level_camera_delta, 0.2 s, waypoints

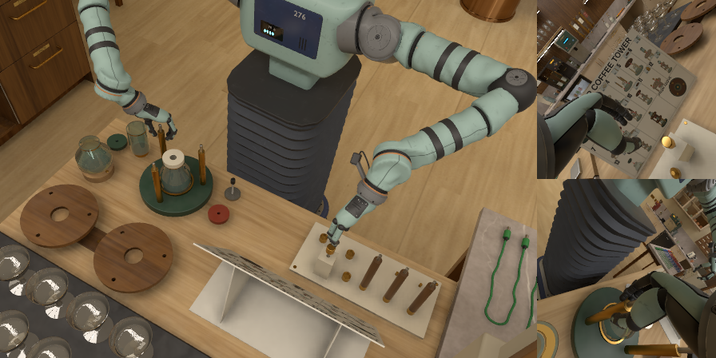R -218 962 882, 1 100 -1, 100 -1 -7, 23, tips 13 21 105, 18 57 106, 3 58 105. L 231 884 542, 0 100 0, 69 0 73, 30, tips 10 -18 104, 17 -61 106, 3 -61 105. Base. Camera 1115, 6 79 61, 100 -8 0

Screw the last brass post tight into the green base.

R501501500501405501501t500500500i500500500m500500500 L500500499501500500501t500500500m501500501 B500500500
